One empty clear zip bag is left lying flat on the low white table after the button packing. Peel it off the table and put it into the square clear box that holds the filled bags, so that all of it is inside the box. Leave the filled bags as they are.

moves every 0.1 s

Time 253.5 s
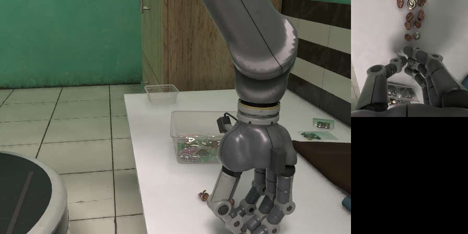C520 R529592382500600500593500535000t500482674i530493673m500504677r470497673e467446391

Ri500499500m500489496
Rr500499500
R500498500
R500494500
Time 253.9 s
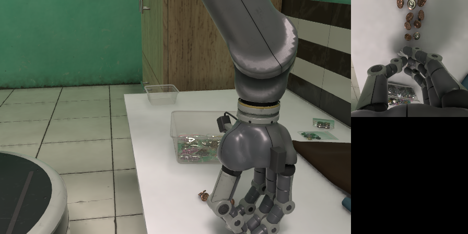C520 R529592382500600500593500536000t500483674i530492673m500505678r470496673e467446391

R500490500t500515494r500499500
R500487500m500487495
R500484500
R500481500t500515493r500499500
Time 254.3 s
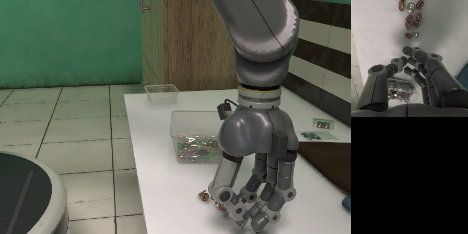C520 R529585382500600500593500536000t500484674i530492673m500506678r470495673e465442391

R500479500m500486494
R500477500
R500479500t500515493
R501482500
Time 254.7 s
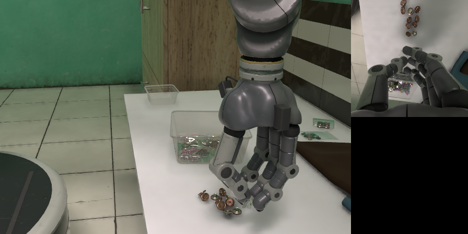C520 R529577382501600500593499536000t500484674i530492673m500506678r470494673e461436392

R500489500
hold
hold
hold
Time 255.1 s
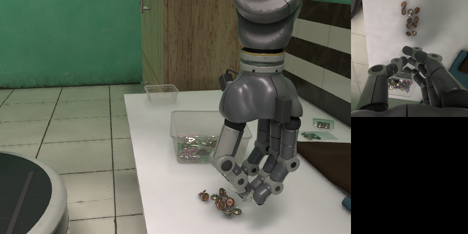C520 R529574382500600500593500536000t500484674i530492673m500506678r470494673e460434392

R499491507500502500500
R498482517500504500500
R497478527500505500500
R496481535500505501500
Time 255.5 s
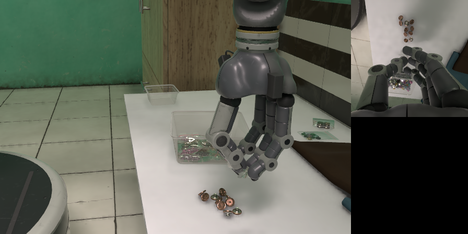C520 R528567391500600500595500530000t500484674i530492673m500506678r470494673e458429397

R495482543500505501500e492485522
R494484548500506500500
R494487550500506500500
R494490551500505500500
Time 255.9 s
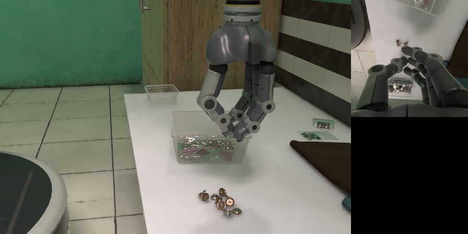C520 R525560412501600500598499521000t500484674i530492673m500506678r470494673e455422408

R494494551500505501500
R494496552500506501500
R494498552500506500500
R493499552501506500500
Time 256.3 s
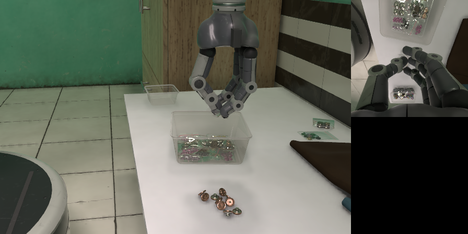C520 R523559436500600500599500512000t500484674i530492673m500506678r470494673e453421421

R493503551501506500500
R494507549500505500500
R495510544500505500500
R496511537501505500500
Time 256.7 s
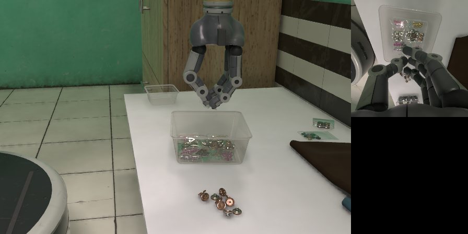C520 R520562456500600500600500504000t500484674i530492673m500506678r470494673e453423433

R497513526501505500500
R498514517500504500500
R499509509
hold
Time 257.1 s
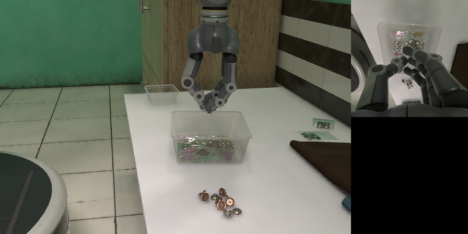C520 R520567463500600500600500499000t500484674i530492673m500506679r470494673e455427439

hold
hold
R499508500
R498517500
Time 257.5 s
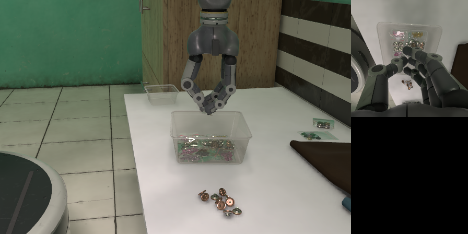C520 R519569463500600500600500499000t500484674i530492673m500506679r470494673e456427439

R498524500500501500500
R499526500
R499525500
R499522500
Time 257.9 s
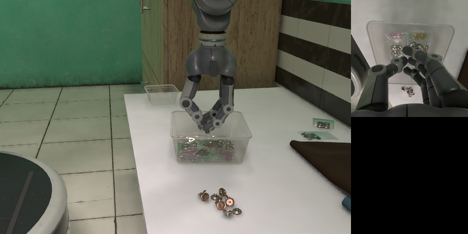C520 R519580463500600500600500498000t500484674i530492673m500506679r470494673e460434440

R500518500
R500514500
R500507500
hold
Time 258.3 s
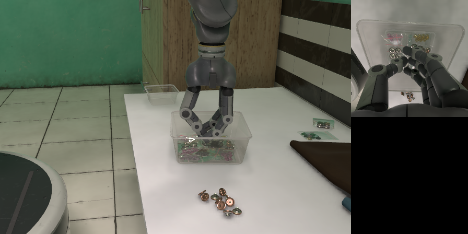C520 R519585463500600500600500498000t500484674i530492673m500506679r470494673e463438441

hold
hold
hold
hold
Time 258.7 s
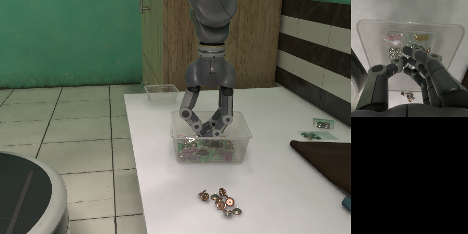C520 R519585463500600500600500498000t500484674i530492673m500506679r470494673e462437441

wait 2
Rt500512494i500503501m500489495r500502501
Rt500502498i500516503m500502498r500515503
Rt500490501i500528504m500517499r500529504
Rt500485502i500531504m500515499r500524503
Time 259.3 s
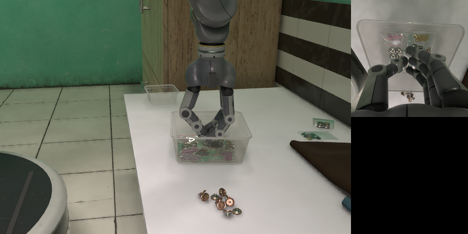C520 R519585463500600500600500498002t500484673i530505676m500509677r470507676e462437441

Rt500485503m500517501r500517502
Rt500491502i500513501m500512501r500512501
Rm500507501
Rt500499500r500505500
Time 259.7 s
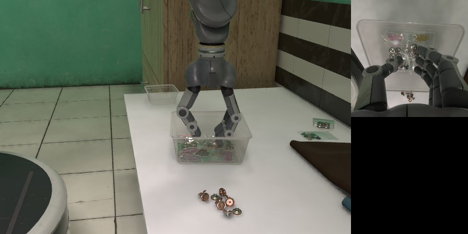C520 R519585463500600500600500498033t500470676i530527678m500527678r470526678e462437441

R500496500m500501500
R500488500
R500479500
R500472500
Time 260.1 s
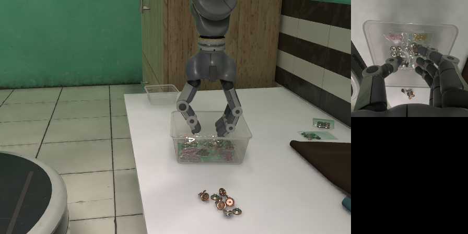C520 R519580463500600500600500498034t500470676i530528678m500528678r470528678e460434441

R500466500
R500459500
R500457500
R500460500
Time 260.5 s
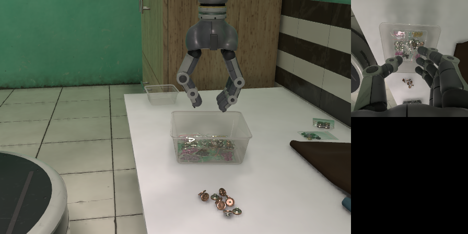C520 R519563463501600500600499499034t500470676i530528678m500528678r470528678e453424438

R500466500
R500472500
R500482500
R500492500
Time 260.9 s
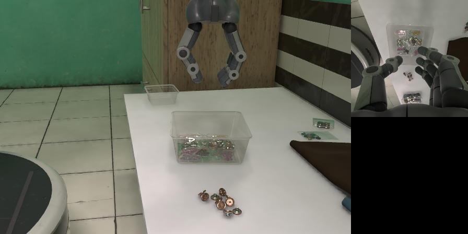C520 R519550463500600500600500498034t500470676i530528678m500528678r470528678e447418437

hold
hold
hold
hold
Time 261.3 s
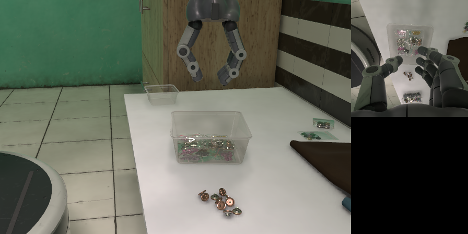C520 R519550463500600500600500498034t500470676i530528678m500528678r470528678e447418437

hold
hold
hold
hold
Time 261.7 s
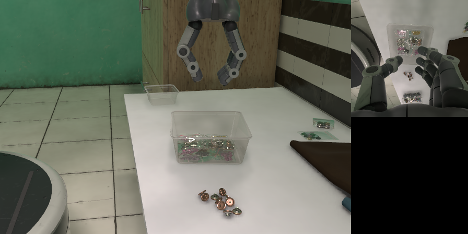C520 R519550463500600500600500498034t500470676i530528678m500528678r470528678e447418437

done
